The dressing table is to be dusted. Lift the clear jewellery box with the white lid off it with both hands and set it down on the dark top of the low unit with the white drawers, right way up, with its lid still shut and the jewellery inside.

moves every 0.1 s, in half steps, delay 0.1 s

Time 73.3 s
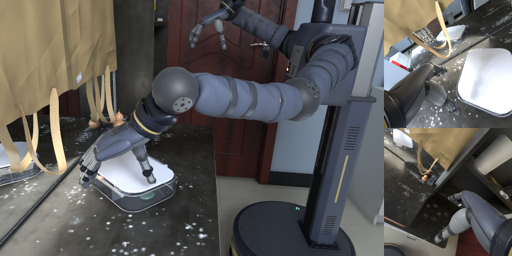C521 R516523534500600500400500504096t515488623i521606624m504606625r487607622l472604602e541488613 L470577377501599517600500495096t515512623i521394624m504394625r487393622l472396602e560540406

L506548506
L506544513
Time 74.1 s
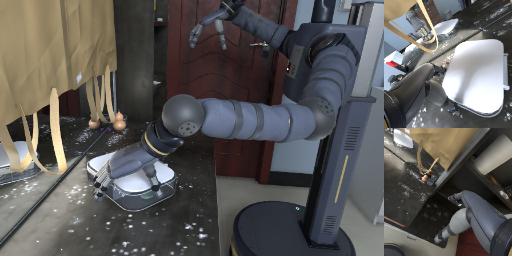C521 R516523534500600500400500504096t515488623i521606624m504606625r487607622l472604602e541488613 L473589385501599517600500495096t515512623i521394624m504394625r487393622l472396602e569549403

R499502498498502501500e509484499 L512500539
R498506492497504499500e504492495 L514500550e536502485
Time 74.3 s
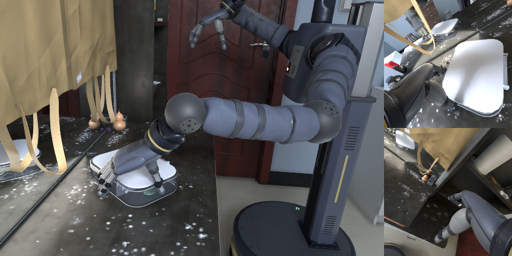C521 R516524534500600500400500505096t515488623i521606624m504606625r487607622l472604602e542487613 L474589389501599517600500495096t515512623i521394624m504394625r487393622l472396602e572550402

R497510488496504498500e498500492 L515500559
R495512484494504499500 L516500568
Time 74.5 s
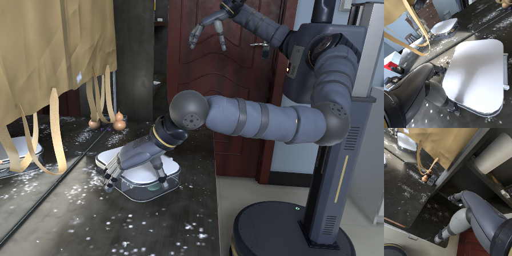C521 R516524533500600499400501506096t515488623i521606624m504606625r487607622l472604602e543486613 L476589395501599517600500495096t515512623i521394624m504394625r487393622l472396602e576551400

R494516483494506499500 L518500576
R492520479493508497500 L520500579
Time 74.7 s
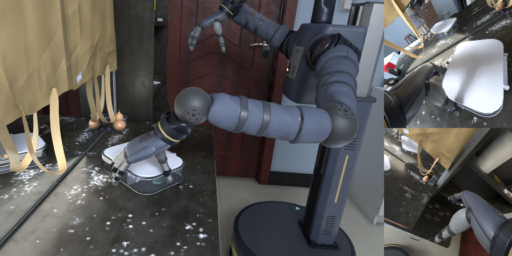C521 R515526531501600496400501508096t515488623i521606624m504606625r487607622l472604602e542486612 L478589403501599517600500495096t515512623i521394624m504394625r487393622l472396602e579551399

R488522477492510498500 L521498576
R487524475492510498500 L519500577
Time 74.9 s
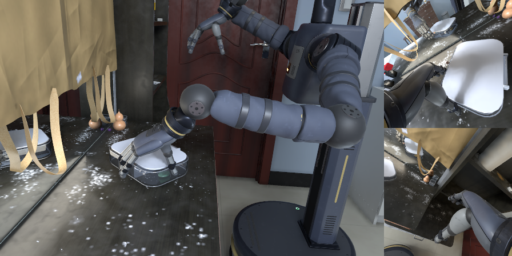C521 R514528528502600494401503511096t515488623i521606624m504606625r487607622l472604602e541487610 L480589412501599517600500495096t515512623i521394624m504394625r487393622l472396602e582551398

R488526472491510496500 L520500579
R484526470489512497500 L520500579
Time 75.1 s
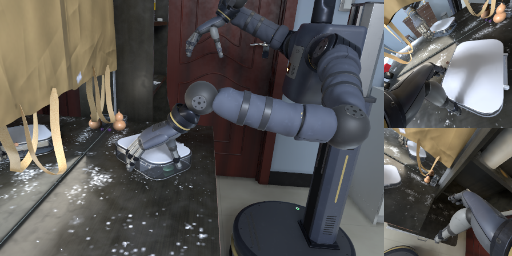C521 R513531525503600491401504515096t515488623i521606624m504606625r487607622l472604602e539489608 L483589420501599517600500495096t515512623i521394624m504394625r487393622l472396602e584551397

R480528468489514497500 L520500579
R479532466489514497500 L519500577i501501500
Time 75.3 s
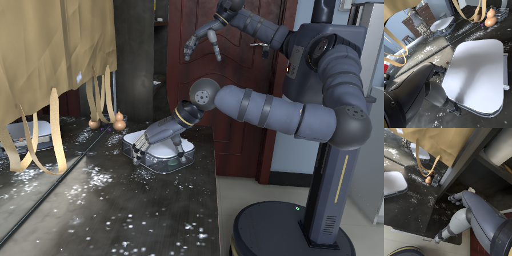C521 R511534522503599486402506520096t515488623i521606624m504606625r487607622l472604602e538490605 L485589429501599517600500496096t515512623i521394624m504394625r487393622l472396602e585551397

R478532464488512496500 L520500575500500500500
R476532465486512497500 L519500568
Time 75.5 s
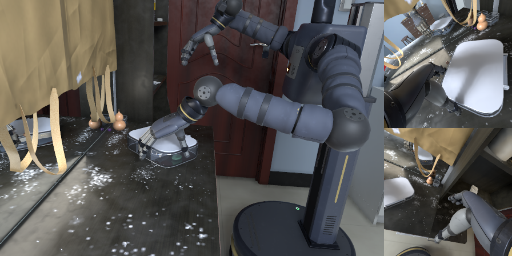C521 R508538517504598482403508525096t515488623i521606624m504606625r487607622l472604602e536493602 L487589437501599517600500496096t515512623i521395624m504394625r487393622l472396602e585553398

R474532465486514497500 L516500561
R471534464488516496500 L513500548
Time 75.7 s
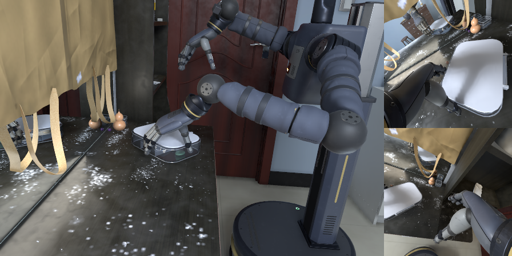C521 R506541513504597477405511529096t515488623i521606624m504606625r487607622l472604602e534496599 L489589445501599517600500496096t515512623i521395624m504394625r487393622l472396602e585554399

R469534465488514496500 L509500537i500501501
R466534464487514498500 L506500525i500500501
